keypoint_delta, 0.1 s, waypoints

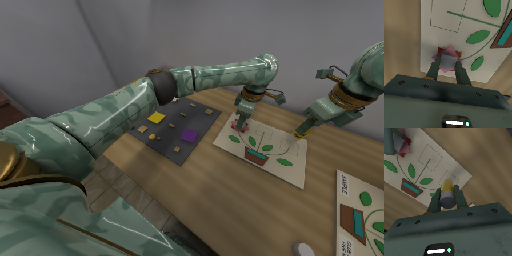R 351 302 262, 2 99 14, 95 -7 32, 29. L 200 379 365, 1 100 0, -55 1 -84, 35. Base. Head 32 49. Camera 413, 0 75 66, 100 0 0

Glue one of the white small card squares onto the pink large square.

R500501501509498502490500496 L500507501503499503498500495 B500500500 E498500
